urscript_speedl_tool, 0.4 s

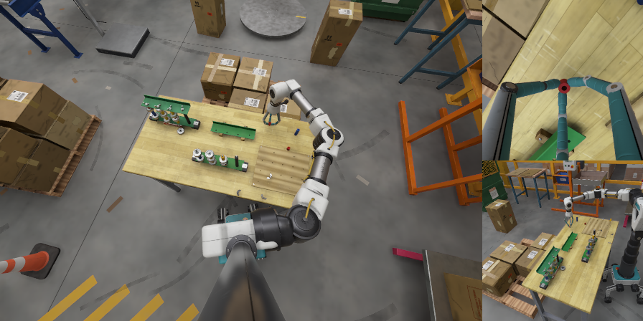R 188 997 653, 0 100 1, -9 1 -100, 13, tips 0 -11 199, 13 8 199, -12 7 199. Base. Camera 1047, 0 93 36, 100 0 0

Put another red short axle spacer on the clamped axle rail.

speedl(in_tool([-0.173, 0.123, -0.077, 0.00, 0.00, 0.00]), a=5)
rq_move(255)
set_thumb([0.000, 0.000, 0.000])
set_index([0.000, 0.000, 0.000])
set_middle([0.000, 0.000, 0.000])
set_base([0.000, 0.000, 0.000])
